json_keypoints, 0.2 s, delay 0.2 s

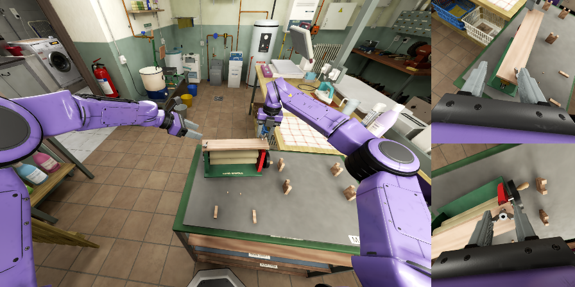R 625 -258 1071, 1 0 -100, -28 -96 0, 38. L 623 47 1107, 22 -77 -60, -96 -26 -2, 56. Base. Camera 133 -5 1500, 72 -4 -69, -6 -100 0
{"right": {"points": [624.9, -257.7, 1191.3, 633.7, -230.2, 1071.2, 617.2, -286.2, 1071.4]}, "left": {"points": [595.9, 138.9, 1179.7, 585.8, 36.8, 1106.6, 659.3, 56.9, 1108.1]}, "base": [0.0, 0.0, 0.000]}

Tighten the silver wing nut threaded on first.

{"right": {"points": [624.8, -257.8, 1191.5, 632.5, -234.5, 1071.4, 618.5, -282.0, 1071.5]}, "left": {"points": [598.5, 111.8, 1198.2, 573.1, 33.7, 1102.8, 649.0, 38.0, 1109.6]}}
